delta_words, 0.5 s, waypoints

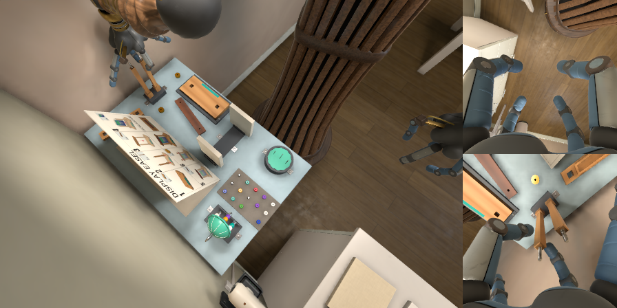R -359 730 613, 0 100 1, -74 0 67, 34, tips 0 -29 177, 144 0 159, 0 25 176, -140 0 163. L 575 656 213, 0 100 0, -42 0 91, 90, tips 0 55 179, 55 0 179, 0 -55 179, -54 0 179. Base. Camera 1740, -1 95 30, 100 1 0

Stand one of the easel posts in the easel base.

R down 6 tipaway 0 open 10t500498502i502500499m500507503r493500494 L right 0t500500500i500500500m500500500r500500500 B500500500
